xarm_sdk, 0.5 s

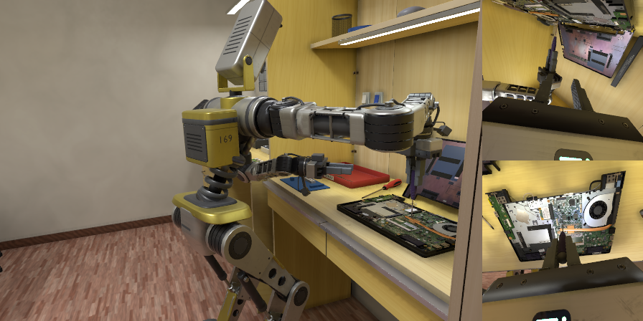R 308 -452 128, 0 0 -100, -22 -98 0, 13. L 261 -274 140, 46 -89 0, 89 46 0, 36. Base. Camera -572 -837 399, 58 78 -22, 80 -60 -5
right.set_servo_cartesian([308.3, -452.1, 128.4, 180.0, 0.0, -12.7])
right.set_gripper_position(104)
left.set_servo_cartesian([260.5, -273.8, 139.6, 73.0, 89.9, 10.1])
left.set_gripper_position(278)
base.move(0.0, 0.0, 0.0)

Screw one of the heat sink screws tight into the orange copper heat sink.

right.set_servo_cartesian([308.3, -451.3, 122.8, 179.9, 0.1, 4.8])
right.set_gripper_position(3)
left.set_servo_cartesian([260.5, -273.8, 139.7, 49.7, 90.0, -13.1])
